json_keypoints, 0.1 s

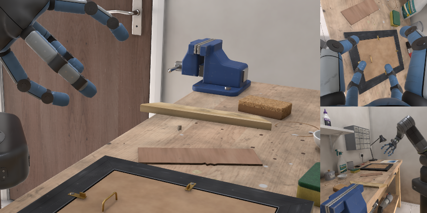R 183 -396 186, 71 -2 -70, -7 -100 -4, 88, tips 0 -52 150, 77 0 146, 0 52 151, -38 0 151. Camera 64 -1010 329, 35 89 -29, 94 -35 4
{"arm": {"points": [97.7, -393.4, 270.0, 186.6, -342.3, 187.6, 179.3, -450.1, 183.7], "thumb": [0.0, -51.6, 150.1], "index": [76.5, 0.0, 146.3], "middle": [0.0, 52.4, 150.7], "ring": [-37.7, 0.0, 151.3]}}

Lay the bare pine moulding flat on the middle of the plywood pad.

{"arm": {"points": [97.5, -393.4, 270.0, 186.0, -349.4, 187.3, 179.6, -443.2, 183.9], "thumb": [0.0, -41.6, 146.1], "index": [77.2, 0.0, 146.2], "middle": [0.0, 46.5, 148.7], "ring": [-22.7, 0.0, 147.3]}}
